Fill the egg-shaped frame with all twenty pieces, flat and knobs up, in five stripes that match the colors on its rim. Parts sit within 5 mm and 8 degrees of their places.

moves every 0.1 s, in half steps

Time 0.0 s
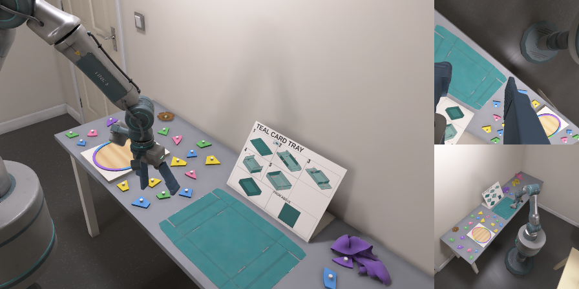C535 R454680456500600500409500541090e392543449

R498498499
B504502500
B513506500
B526511500
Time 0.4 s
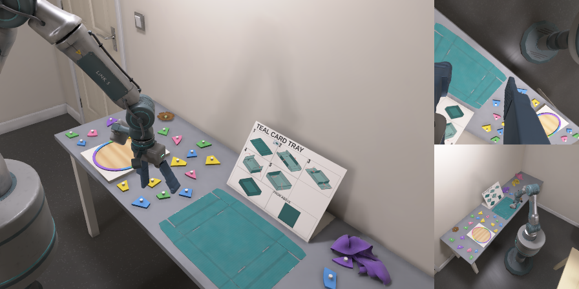C535 R455680460500600500409500541090e392544452

B538517500
R497498505 B548521500
B554524500
B556525501
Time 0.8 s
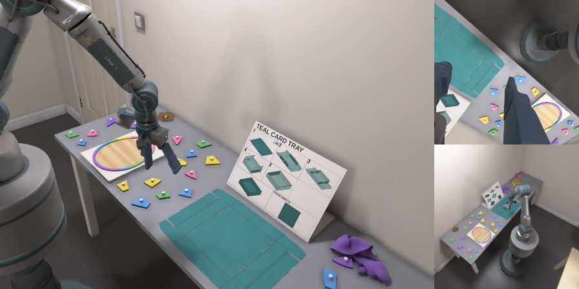C535 R455680483500600500409500541090e392543473

B554524501
B549521500
B541518500
B530513500
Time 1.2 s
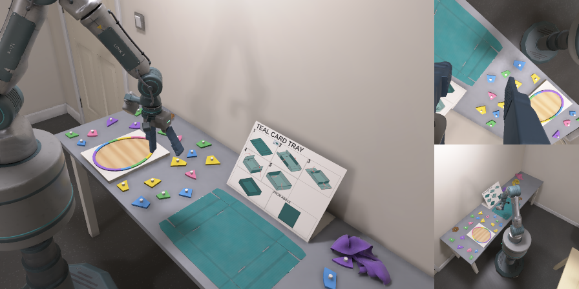C535 R455680505500600500409500541090e392543496

B517508500
hold
hold
hold
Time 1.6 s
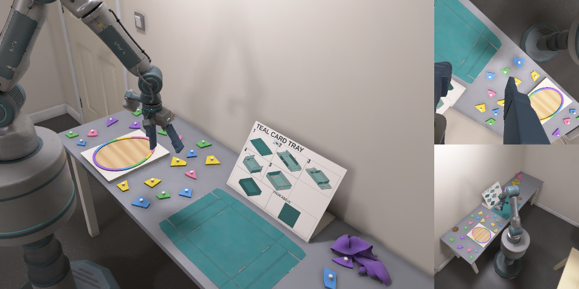C535 R455679507500600500409500541090e392543500

hold
hold
hold
hold
R494496503500500500460
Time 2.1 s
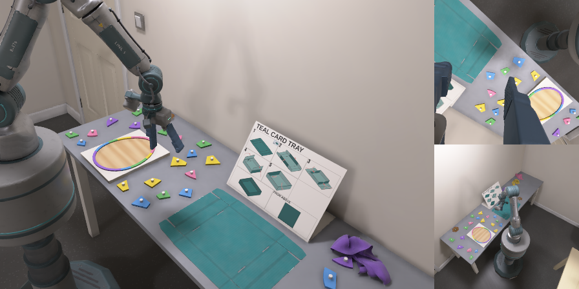C535 R455680508500600500409500541090e392543501

R490496513500502500460
R478494534502504501460
R465492556502506504460
R450490582502508504462
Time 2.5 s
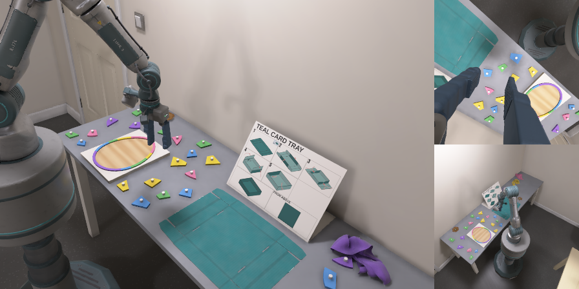C535 R451679515499600501410499544050e390542504

R439488601501510505500
R435486613503510506500
R434488614505512507500
R432488613505512507500
